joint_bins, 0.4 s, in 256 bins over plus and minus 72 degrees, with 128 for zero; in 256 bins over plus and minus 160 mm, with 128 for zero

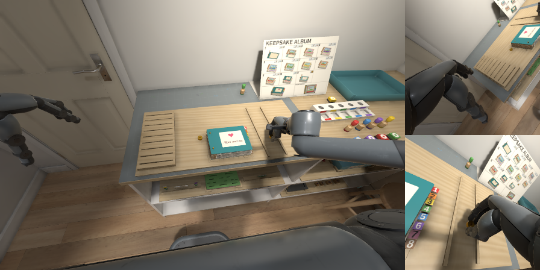R joints 24 101 -59 131 28 -49 94, 481 -371 51, -1 -1 -100, 94 -35 -1, 15, tips 17 32 123, 25 64 124, 6 62 125, -13 42 59. L joints 67 146 -64 136 -48 46 164, 372 294 307, 0 1 -100, -94 34 0, 96, tips 17 13 122, 29 -106 123, 6 -107 125, -18 -107 121. Torso joints 674. Base. Head -8 52. Camera 125 -10 572, 61 -9 -79, -14 -99 0

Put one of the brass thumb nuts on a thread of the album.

130 128 129 130 130 125 127 0 128 128 128 128 128 128 128 128 128 128 128 128 128 128 128 128 128 128 128 255 128 128 128 128 128 128 128 128 128 128 128 128 128 128 128 128 128 128
